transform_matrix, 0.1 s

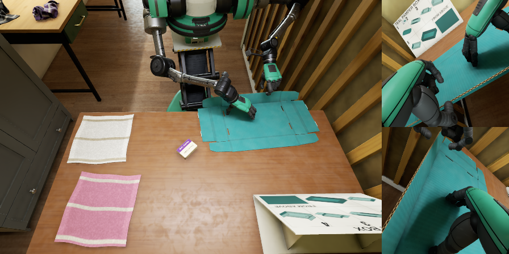R 524 121 15, 2 2 -100, 21 98 3, 96, tips 14 -9 122, 21 106 124, 4 106 125, -13 107 122, -28 104 102. L 453 262 65, 26 -3 -96, -96 6 -26, 25, tips 17 -20 106, 16 -75 108, 6 -44 74, -10 -40 66, -21 -39 60. Base. Camera 1051 -212 774, -54 9 -84, 17 99 0
right matrix: -0.978 0.209 0.017 0.524 0.209 0.978 0.023 0.121 -0.012 0.026 -1.000 0.015; gripper: 0.096; thumb: 0.014 -0.009 0.122; index: 0.021 0.106 0.124; middle: 0.004 0.106 0.125; ring: -0.013 0.107 0.122; little: -0.028 0.104 0.102
left matrix: -0.067 -0.963 0.262 0.453 -0.998 0.061 -0.030 0.262 0.013 -0.263 -0.965 0.065; gripper: 0.025; thumb: 0.017 -0.020 0.106; index: 0.016 -0.075 0.108; middle: 0.006 -0.044 0.074; ring: -0.010 -0.040 0.066; little: -0.021 -0.039 0.060
base: 0.000 0.000 0.000

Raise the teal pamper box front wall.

right matrix: -0.977 0.214 0.008 0.523 0.214 0.976 0.036 0.118 0.000 0.037 -0.999 -0.003; thumb: 0.019 -0.008 0.123; middle: 0.003 0.108 0.125
left matrix: -0.066 -0.974 0.216 0.476 -0.998 0.062 -0.025 0.266 0.011 -0.217 -0.976 0.077; thumb: 0.017 -0.020 0.107; ring: -0.010 -0.040 0.067
